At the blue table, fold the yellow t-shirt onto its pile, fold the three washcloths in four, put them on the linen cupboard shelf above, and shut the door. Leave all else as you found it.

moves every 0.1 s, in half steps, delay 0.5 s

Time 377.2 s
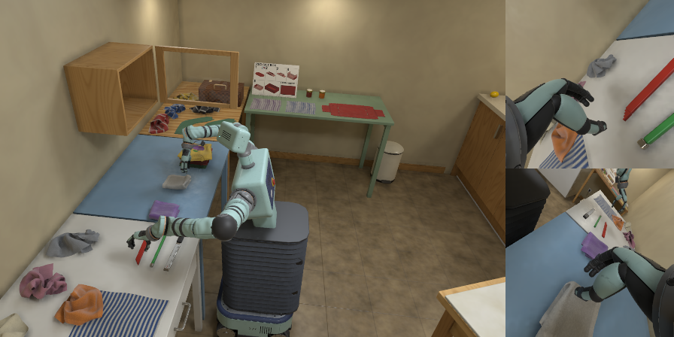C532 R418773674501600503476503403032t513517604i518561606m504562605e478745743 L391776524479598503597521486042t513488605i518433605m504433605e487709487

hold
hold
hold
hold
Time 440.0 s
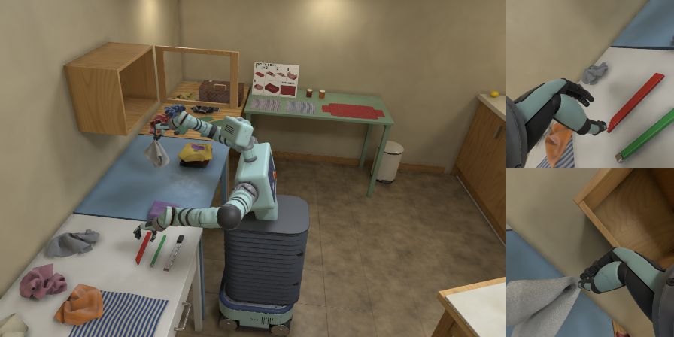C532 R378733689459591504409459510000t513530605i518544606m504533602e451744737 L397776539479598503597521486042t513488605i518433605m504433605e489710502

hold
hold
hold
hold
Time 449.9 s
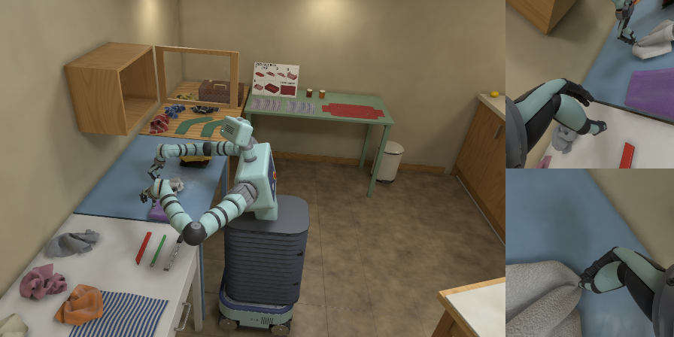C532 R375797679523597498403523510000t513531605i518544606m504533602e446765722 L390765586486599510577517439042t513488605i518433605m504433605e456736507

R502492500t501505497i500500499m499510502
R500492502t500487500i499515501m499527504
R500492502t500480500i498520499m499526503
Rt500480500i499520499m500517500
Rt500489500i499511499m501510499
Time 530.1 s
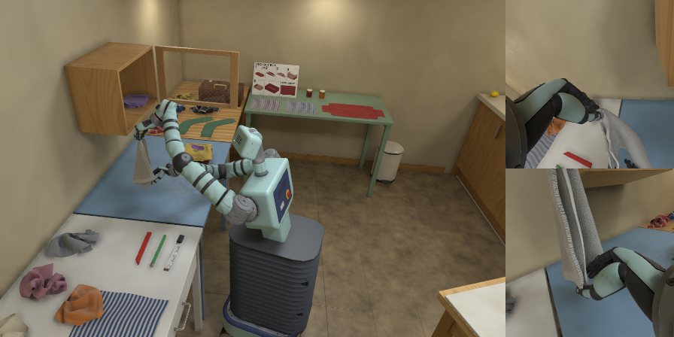C532 R384760626431559458448499585024t512521604i517557605m504558605e470773671 L376701627467593518577516561000t513469606i518457606m507456606e437699574

hold
hold
hold
hold
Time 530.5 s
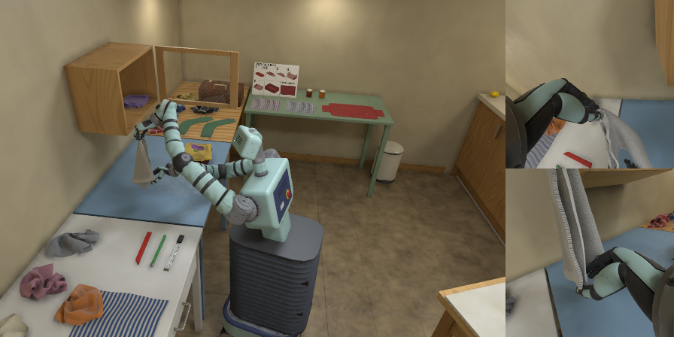C532 R384760626431559458448500585024t512521604i517557605m504558605e470773671 L376701627467593518577516561000t513469606i518457606m507456606e437699574

hold
hold
hold
R502496500
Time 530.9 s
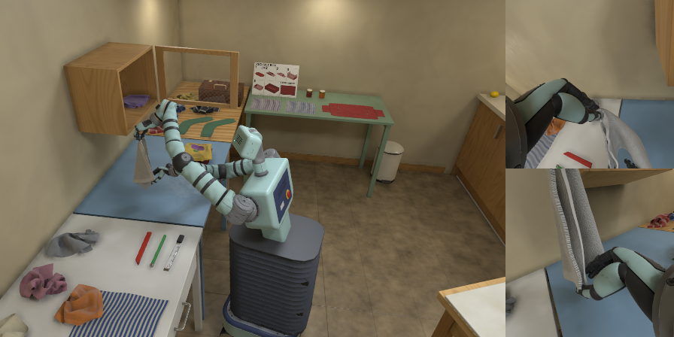C532 R384760626431559458448500585024t512521604i517557605m504558605e470773671 L376701627467593518577516561000t513469606i518457606m507456606e437699574

R502494502
R503490504
R503488504
R502488502
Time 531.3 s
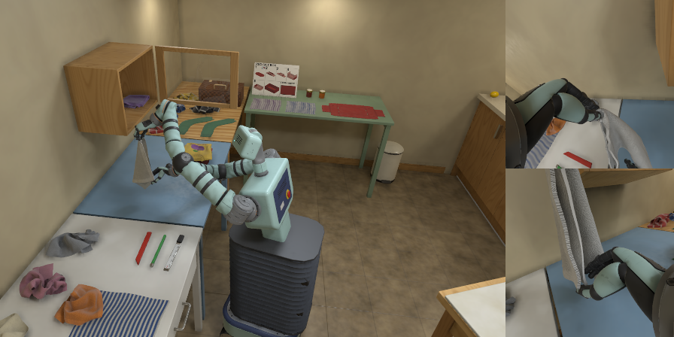C532 R384760626431559458448500585024t512521604i517557605m504558605e470773671 L376701627467593518577516561000t513469606i518457606m507456606e437699574

R502488502
R502486502
R502486500
R502488500
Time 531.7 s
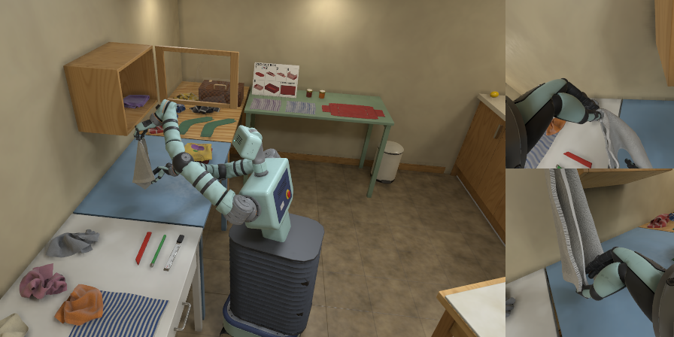C532 R384760627431559458448500585024t512521604i517557605m504558605e470773672 L376701627467593518577516561000t513469606i518457606m507456606e437699574

R502490500
hold
hold
hold
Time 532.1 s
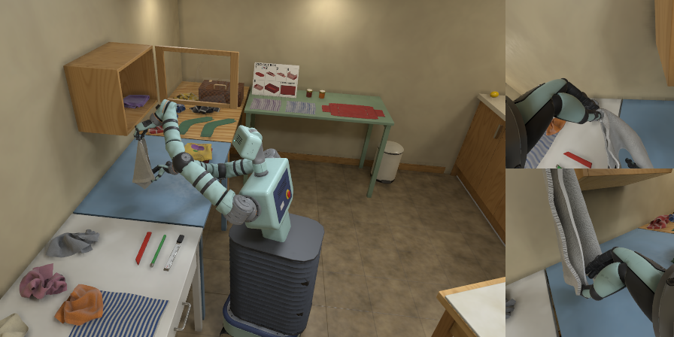C532 R384757627431559458448499585024t512521604i517557605m504558605e470772672 L376701627467593518577516561000t513469606i518457606m507456606e437699574

hold
hold
hold
hold
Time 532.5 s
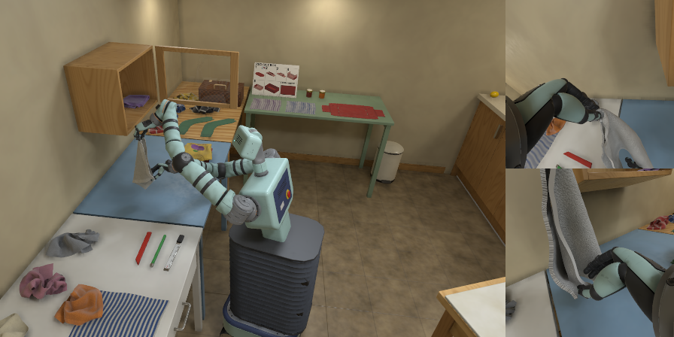C532 R384756627431559458448500585024t512521604i517557605m504558605e469771671 L376701627467593518577516561000t513469606i518457606m507456606e437699574

hold
hold
hold
R503496496
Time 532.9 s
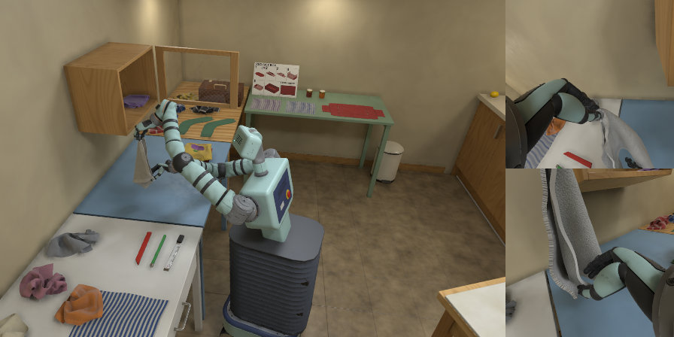C532 R384756627431559458448500585024t512521604i517557605m504558605e469771671 L376701627467593518577516561000t513469606i518457606m507456606e437699574

R501496494
R501496492
R501496490
R501496490
R501496492
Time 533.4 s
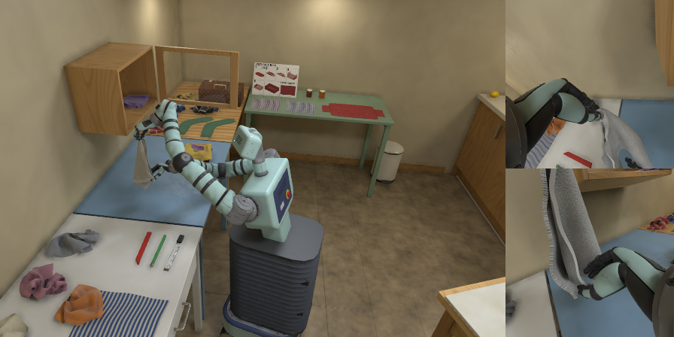C532 R384756627431559458448500585024t512521604i517557605m504558605e469771671 L376701627467593518577516561000t513469606i518457606m507456606e437699574

R503494492
R503494494
R503496496
hold
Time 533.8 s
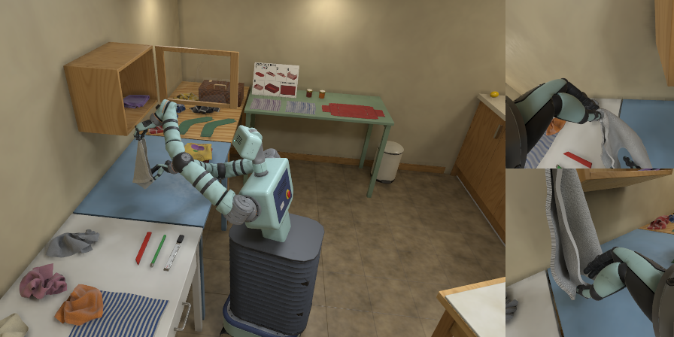C532 R384756626431559458448500585024t512521604i517557605m504558605e469771670 L376701627467593518577516561000t513469606i518457606m507456606e437699574

hold
hold
hold
hold
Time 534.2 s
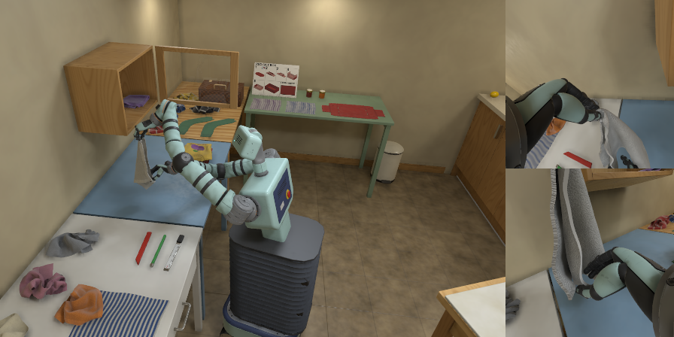C532 R383756624431559458448500585024t512521604i517557605m504558605e468771669 L376701627467593518577516561000t513469606i518457606m507456606e437699574

hold
hold
hold
R502496500
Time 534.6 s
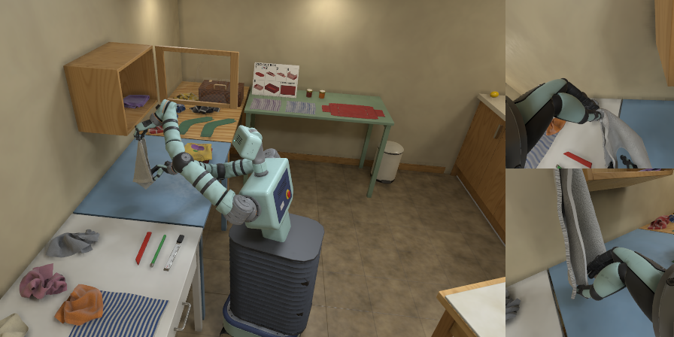C532 R383756624431559458448500585024t512521604i517557605m504558605e468771669 L376701627467593518577516561000t513469606i518457606m507456606e437699574

hold
hold
hold
hold
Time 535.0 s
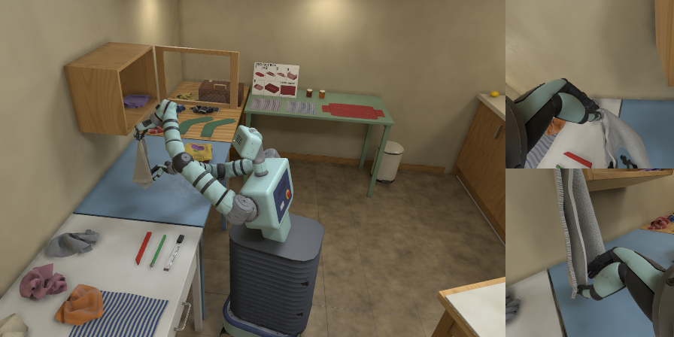C532 R383756624431559458448500585024t512521604i517557605m504558605e468771669 L376701627467593518577516561000t513469606i518457606m507456606e437699574

hold
hold
hold
hold
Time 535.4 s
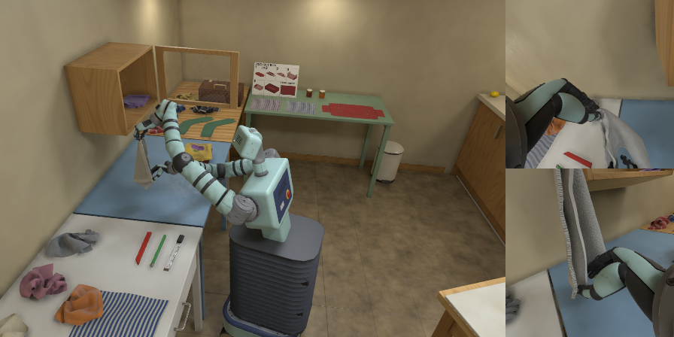C532 R383756624431559458448500585024t512521604i517557605m504558605e468770669 L376701627467593518577516561000t513469606i518457606m507456606e437699574

hold
hold
hold
hold
Rt500504500i500496500m500496500
